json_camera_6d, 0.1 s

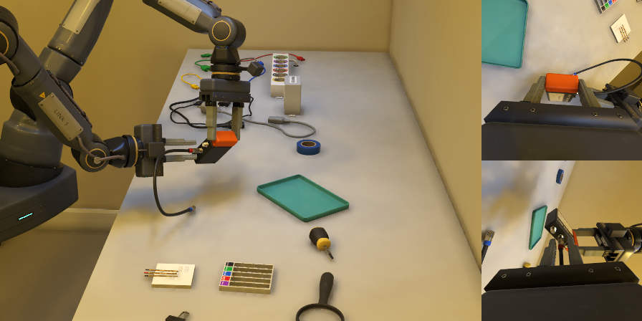R -111 -23 1715, 89 -3 46, -4 -100 2, 21. L -37 -56 1723, -4 100 6, -74 1 -68, 59. Camera 809, 0 -91 -40
{"right": {"position": [-0.111, -0.023, 1.715], "rotation": [-0.460, 0.032, 0.887, -0.039, -0.999, 0.016], "gripper": 0.021}, "left": {"position": [-0.037, -0.056, 1.723], "rotation": [0.676, 0.066, -0.734, -0.736, 0.012, -0.677], "gripper": 0.059}}

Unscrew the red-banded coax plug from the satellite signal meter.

{"right": {"position": [-0.109, -0.022, 1.715], "rotation": [-0.451, -0.173, 0.875, 0.107, -0.984, -0.139], "gripper": 0.021}, "left": {"position": [-0.037, -0.056, 1.723], "rotation": [0.674, 0.067, -0.736, -0.738, 0.012, -0.675], "gripper": 0.050}}
